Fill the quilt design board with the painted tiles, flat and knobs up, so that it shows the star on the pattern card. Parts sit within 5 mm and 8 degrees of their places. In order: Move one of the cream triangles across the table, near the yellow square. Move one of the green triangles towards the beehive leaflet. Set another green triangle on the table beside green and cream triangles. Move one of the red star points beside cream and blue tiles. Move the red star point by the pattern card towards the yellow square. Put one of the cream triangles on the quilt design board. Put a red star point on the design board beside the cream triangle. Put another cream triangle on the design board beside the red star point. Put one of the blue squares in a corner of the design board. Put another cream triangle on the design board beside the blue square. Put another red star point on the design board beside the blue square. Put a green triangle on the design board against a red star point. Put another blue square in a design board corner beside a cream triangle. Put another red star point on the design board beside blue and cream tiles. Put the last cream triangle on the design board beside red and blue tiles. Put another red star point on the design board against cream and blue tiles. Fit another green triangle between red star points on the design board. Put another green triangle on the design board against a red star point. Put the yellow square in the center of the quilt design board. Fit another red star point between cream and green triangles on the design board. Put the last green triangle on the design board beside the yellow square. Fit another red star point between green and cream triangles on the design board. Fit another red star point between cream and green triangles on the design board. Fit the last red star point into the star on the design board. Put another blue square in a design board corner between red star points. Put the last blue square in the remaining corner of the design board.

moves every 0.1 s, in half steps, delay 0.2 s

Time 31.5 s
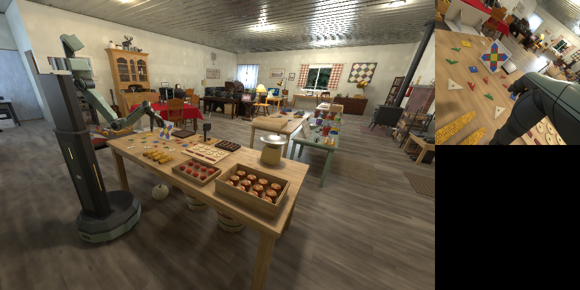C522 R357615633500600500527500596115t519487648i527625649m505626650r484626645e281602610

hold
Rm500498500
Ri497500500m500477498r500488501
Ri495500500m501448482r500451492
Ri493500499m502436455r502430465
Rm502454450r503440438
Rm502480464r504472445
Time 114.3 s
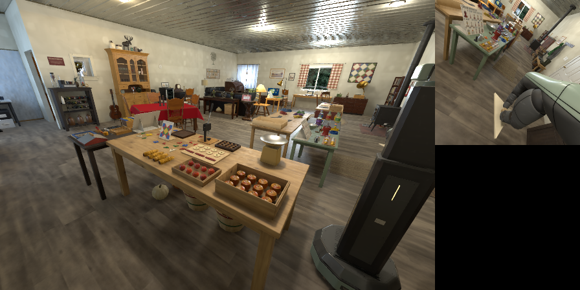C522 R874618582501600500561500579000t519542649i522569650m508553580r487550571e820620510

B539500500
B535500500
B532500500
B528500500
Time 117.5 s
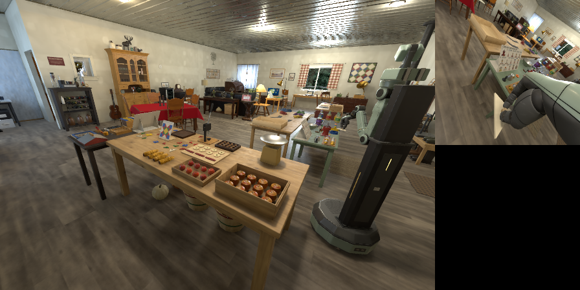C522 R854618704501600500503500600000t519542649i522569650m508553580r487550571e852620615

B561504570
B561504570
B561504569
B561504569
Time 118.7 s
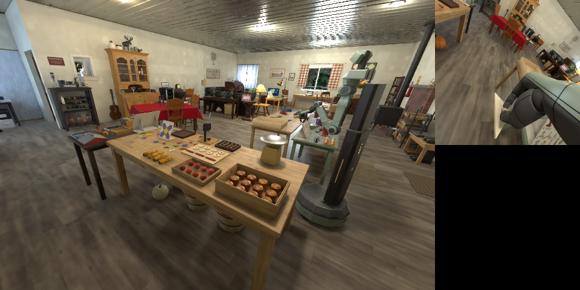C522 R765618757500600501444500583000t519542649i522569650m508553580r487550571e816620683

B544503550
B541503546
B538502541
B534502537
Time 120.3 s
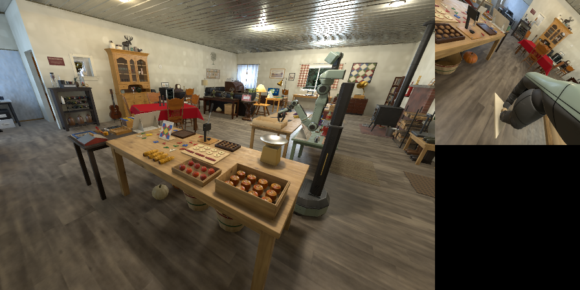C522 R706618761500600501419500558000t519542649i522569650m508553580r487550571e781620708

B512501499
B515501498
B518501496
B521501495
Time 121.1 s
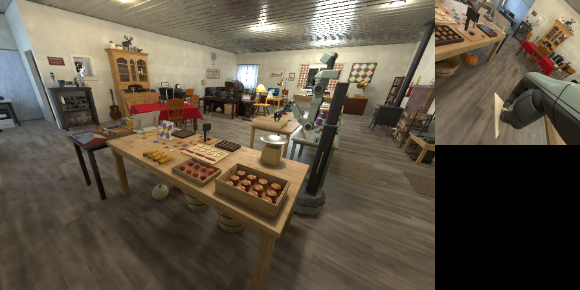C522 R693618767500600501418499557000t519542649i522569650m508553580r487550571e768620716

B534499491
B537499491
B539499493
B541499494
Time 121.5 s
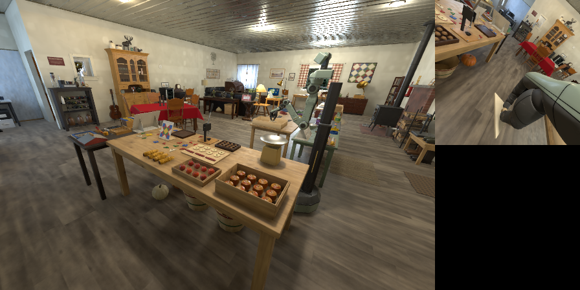C522 R682618776500600501418499557000t519542649i522569650m508553580r487550571e756620725

B544499494
B546498495
B548498496
B550498498
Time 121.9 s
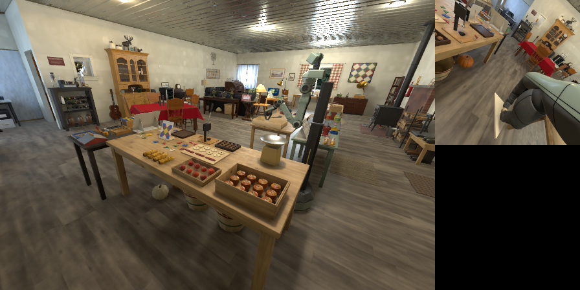C522 R667618787500600501418499558000t519542649i522569650m508553580r487550571e740620736

B552499500
B554499501
B556499501
B557499501
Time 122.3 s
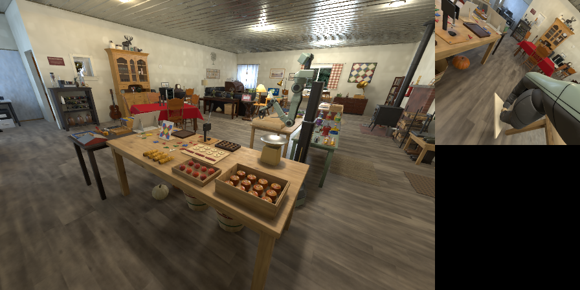C522 R649618800500600501419499558000t519542649i522569650m508553580r487550571e722620749

B558499502
B560499502
B562499502
B563499502
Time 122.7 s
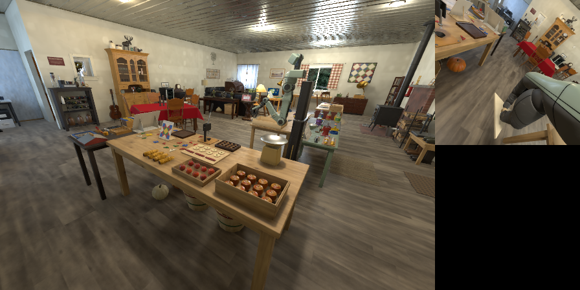C522 R628618815500600501419499558000t519542649i522569650m508553580r487550571e701620764

B564499503
B565499503
B566500502
B566500502
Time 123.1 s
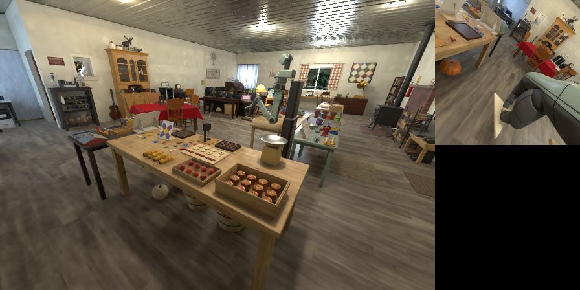C522 R605618832500600501419500558000t519542649i522569650m508553580r487550571e678620780

B567500501
B568500501
B568500501
B568500500
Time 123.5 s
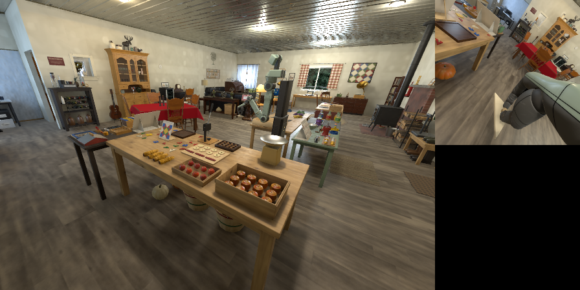C522 R581618848500600501418499558000t519542649i522569650m508553580r487550571e654620797

B569500500
B569500500
B568500500
B568500500
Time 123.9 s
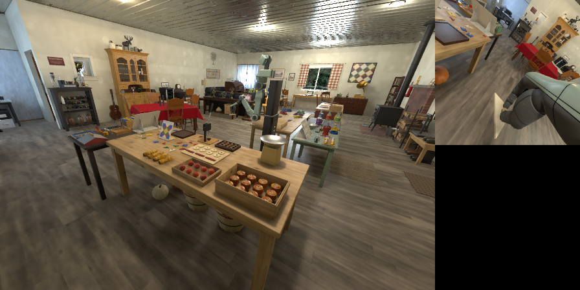C522 R557618866500600501418499558000t519542649i522569650m508553580r487550571e629620815

B568500500
B567500501
B567500501
B566500500
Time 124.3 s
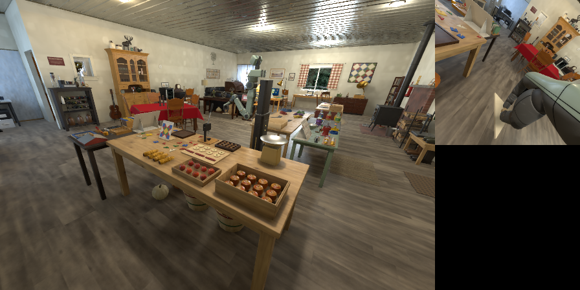C522 R532618883500600501418500558000t519542649i522569650m508553580r487550571e605620832

B565500500
B564500500
B564500500
B562500500
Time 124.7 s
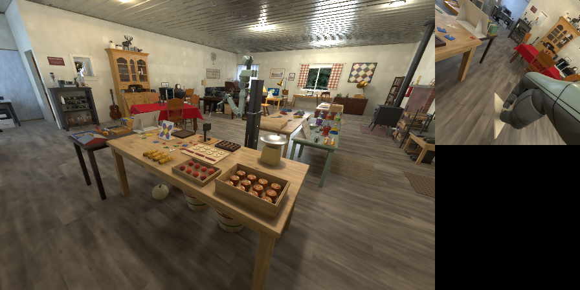C522 R508618900500600501418500558000t519542649i522569650m508553580r487550571e582620849

B561500500
B559500500
B558500500
B556500501
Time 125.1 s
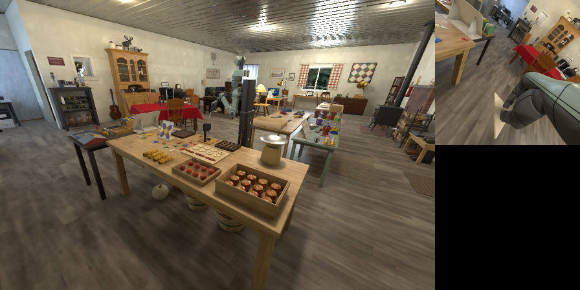C522 R486618916500600501418500558000t519542649i522569650m508553580r487550571e560620864

B554500501
B552500500
B551500500
B549500500
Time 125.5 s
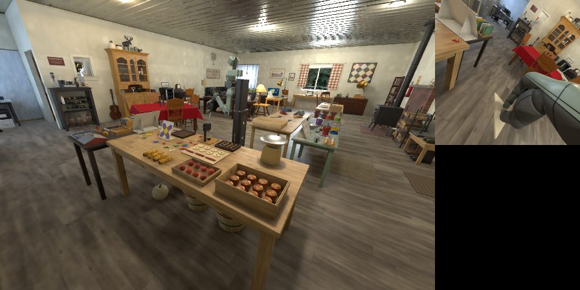C522 R466618930500600501418500558000t519542649i522569650m508553580r487550571e540620878

B546500500
B544500500
B542500500
B540500500
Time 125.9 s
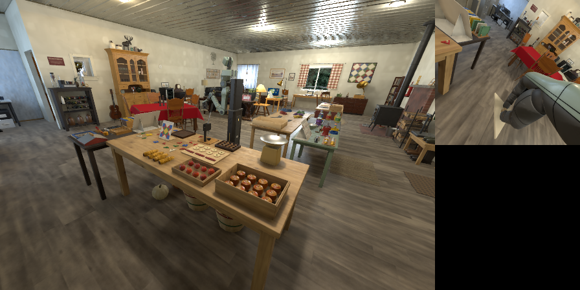C522 R449618942500600501418500558000t519542649i522569650m508553580r487550571e523620890

B537500500
B535500500
B532500500
B529500500
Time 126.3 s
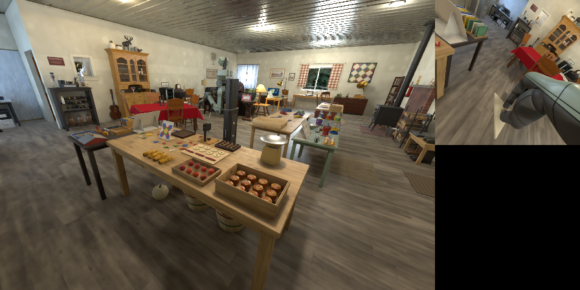C522 R435618952500600501418500558000t519542649i522569650m508553580r487550571e509620900

B527500500
B525500500
B521500500
B518500500
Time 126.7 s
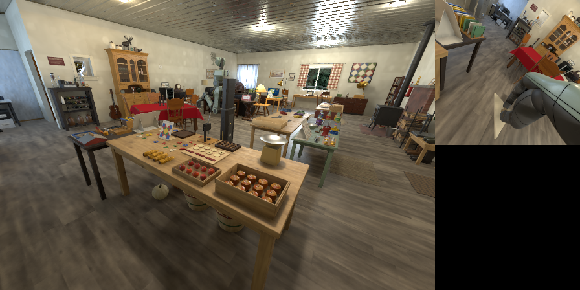C522 R424618959500600501418500558000t519542649i522569650m508553580r487550571e499620907

B516500500
B513500500
B510500500
B508500500
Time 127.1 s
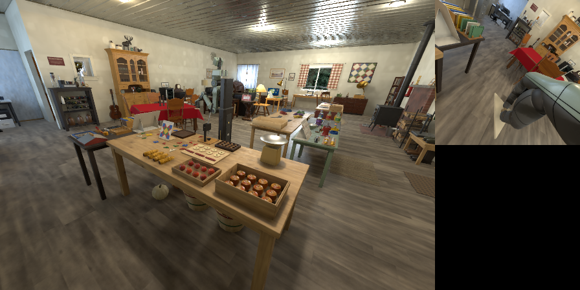C522 R418618963500600501418500558000t519542649i522569650m508553580r487550571e494620911

hold
B502500500
B501500502
B501500506
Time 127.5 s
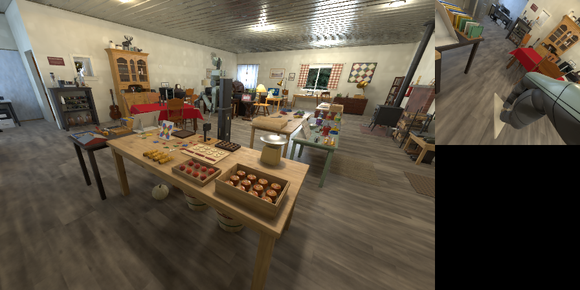C522 R415618965500600501418500557000t519542649i522569650m508553580r487550571e492620912

B502500512
B503500517
B504500522
B504500527
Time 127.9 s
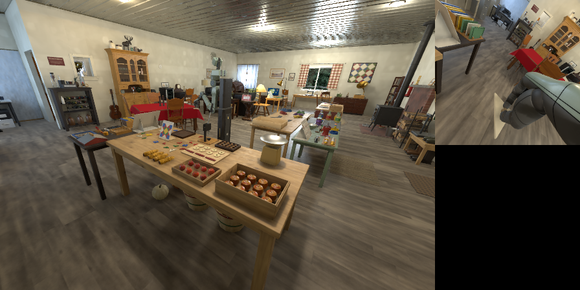C522 R414618963500600501417499555000t519542649i522569650m508553580r487550571e491620912

B505500532
B506500535
B507500539
B508500544
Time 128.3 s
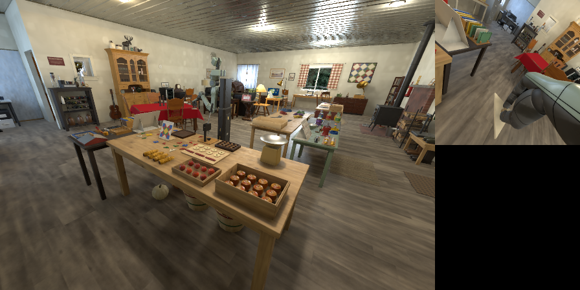C522 R407618955500600501412499548000t519542649i522569650m508553580r487550571e488620911

B508500548
R499500498 B509500551
B510500554
B510500557
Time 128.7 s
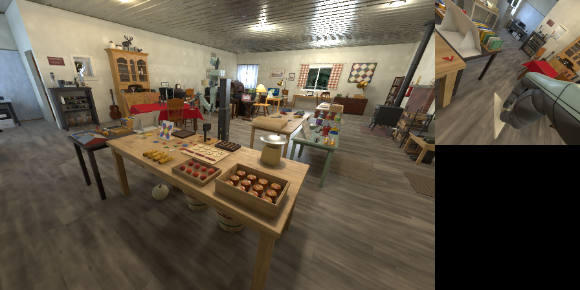C522 R397618943500600501407500536000t519542649i522569650m508553580r487550571e483620910

B510500561
B511500563
B512500565
B512501567
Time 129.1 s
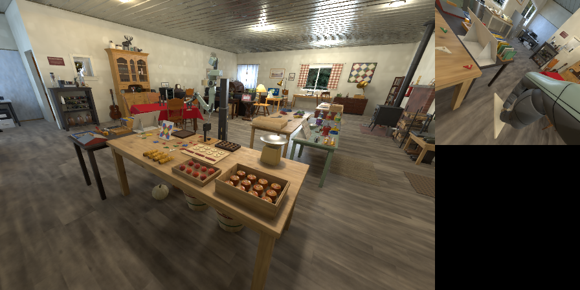C522 R387618924500600501402500518000t519542649i522569650m508553580r487550571e478620907

B512501569
B512501570
B512501571
B512501571
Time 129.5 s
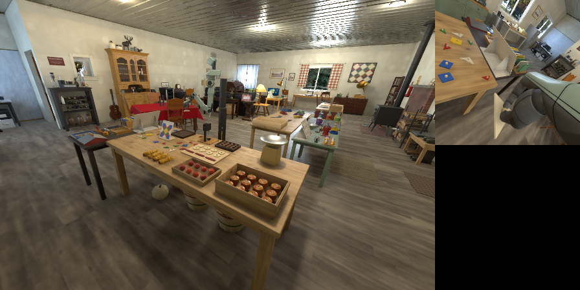C522 R380618901500600501400500498000t519542649i522569650m508553580r487550571e472620903

B513501571
B513501571
B512501571
B512501570
